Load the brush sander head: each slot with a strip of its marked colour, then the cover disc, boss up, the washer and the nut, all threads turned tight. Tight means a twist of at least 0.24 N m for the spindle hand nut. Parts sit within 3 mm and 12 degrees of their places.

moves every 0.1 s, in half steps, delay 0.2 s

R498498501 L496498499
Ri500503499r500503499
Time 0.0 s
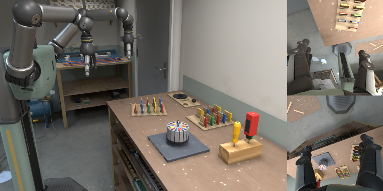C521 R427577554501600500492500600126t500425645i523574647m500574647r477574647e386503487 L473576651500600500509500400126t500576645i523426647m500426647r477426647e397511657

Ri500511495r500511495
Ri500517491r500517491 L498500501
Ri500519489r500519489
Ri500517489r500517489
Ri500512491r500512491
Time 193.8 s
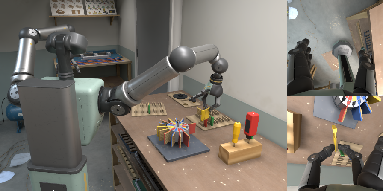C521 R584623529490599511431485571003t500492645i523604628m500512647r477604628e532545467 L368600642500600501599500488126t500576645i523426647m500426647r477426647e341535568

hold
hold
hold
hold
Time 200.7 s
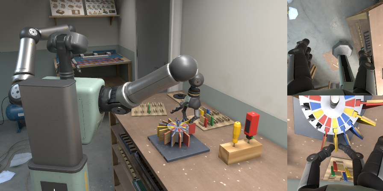C521 R560641532492599507429490570008t500490645i523604628m500515647r477604628e531551456 L368600642500600501599500488126t500576645i523426647m500426647r477426647e341534567

R523456486501454502500m500501499
R540464480501436502500m500498500
R551476475501422504500m500498500
R554486471501416504500
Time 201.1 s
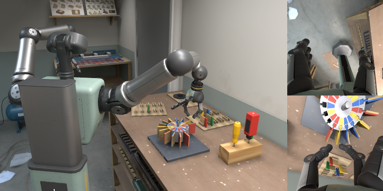C521 R565632529490599505411489545017t500483645i523603629m500517647r477603629e528545460 L368600642500600501599500488126t500576645i523426647m500426647r477426647e341534567

R554496471501414504500e510468594
R554498473501416502500
R551498475501426502500e523494589
R547498476501438502500e529508575
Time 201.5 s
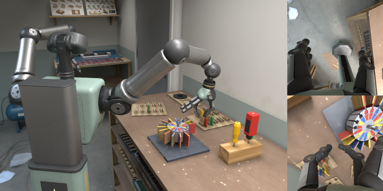C521 R579630523486599496404485478016t500483645i523603629m500516647r477603629e526537473 L368600642500600501599500488126t500576645i523426647m500426647r477426647e341534567

R535502478500458500500e527512561
R520500485500476500500
R508498491
hold
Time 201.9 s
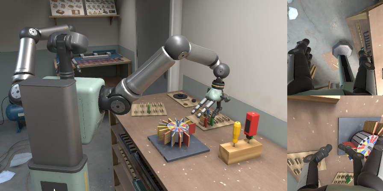C521 R586630519486599492413484453016t500483645i523603629m500516647r477603629e528536481 L368600642500600501599500488126t500576645i523426647m500426647r477426647e341534567

hold
hold
R496500499
B504503499
B511507498
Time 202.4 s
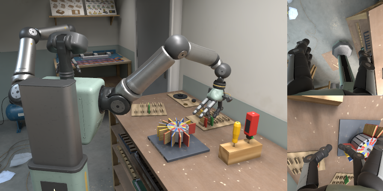C521 R586630519486599492413484453016t500483645i523603629m500516647r477603629e528536481 L368600642500600501599500488126t500576645i523426647m500426647r477426647e341534567

B520512496
B528517494
B535522493
B542527492
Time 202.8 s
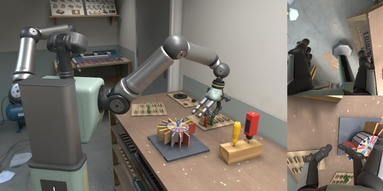C521 R584630523486599493413484454016t500483645i523603629m500516647r477603629e524536488 L367600648500600501599500487126t500576645i523426647m500426647r477426647e339535577

B546530490
B551532489
B554534489
B558537489
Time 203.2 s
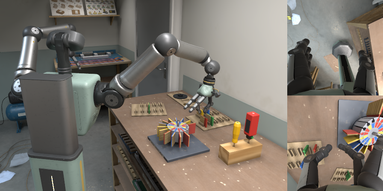C521 R573630541486599493411484456016t500483645i523603629m500516647r477603629e515536506 L360600672500600501599500484126t500576645i523426647m500426647r477426647e332535600

B558537488
L515506512 B559535488
B559535488
B555534488
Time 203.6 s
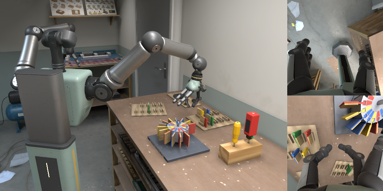C521 R564630560485599493410484459016t500483645i523603629m500516647r477603629e506538533 L355601698500600500598500481126t500576645i523426647m500426647r477426647e328536631

B552533489
B547530490
B541526492
B535523493
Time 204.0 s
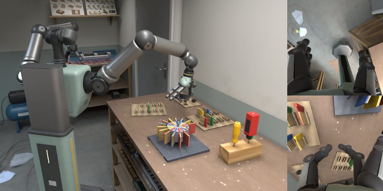C521 R554630582485599494409484463016t500483645i523603629m500516647r477603629e496537553 L351601727500600501597500478126t500576645i523426647m500426647r477426647e321535657

B528518494
B520513495
L497496492502500499500 B512507497
L498496494 B505503499
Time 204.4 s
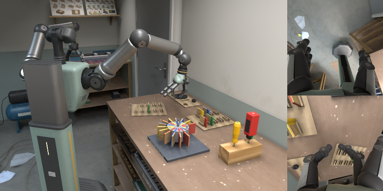C521 R551630592485599494408484464016t500483645i523603629m500516647r477603629e491537565 L350601741500600500597500476126t500576645i523426647m500426647r477426647e318535672

hold
hold
hold
hold
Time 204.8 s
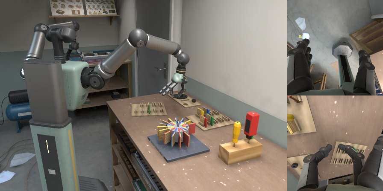C521 R550630593485599494408484464016t500483645i523603629m500516647r477603629e490538567 L350600743500600501597500475126t500576645i523426647m500426647r477426647e318535674

hold
hold
hold
R499496496
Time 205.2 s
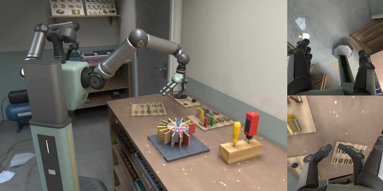C521 R550630594485599494408484464016t500483645i523603629m500516647r477603629e490537567 L349600744500600501597500475126t500576645i523426647m500426647r477426647e318535674

R503488495
R513478489
R539478472
R567486454
